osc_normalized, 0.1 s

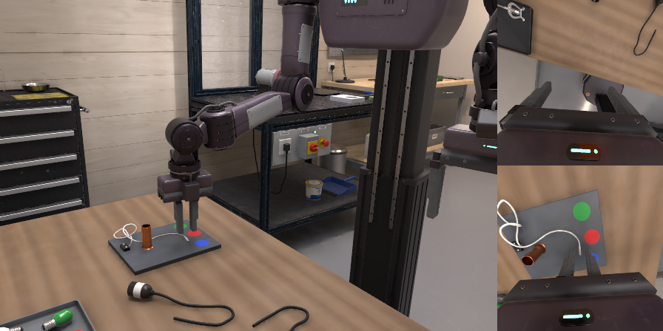R 456 -227 45, 0 0 -100, -94 35 0, 20. L 413 331 221, 0 0 -100, 0 -100 0, 110. Base. Camera 996 440 450, -71 -64 -29, -67 74 1

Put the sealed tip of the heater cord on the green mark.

[0.002, -0.001, -0.031, -0.001, 0.002, -0.005, 0.57, 0.000, 0.000, 0.000, 0.000, 0.000, 0.000, -1.00, 0.000, 0.000, 0.000]
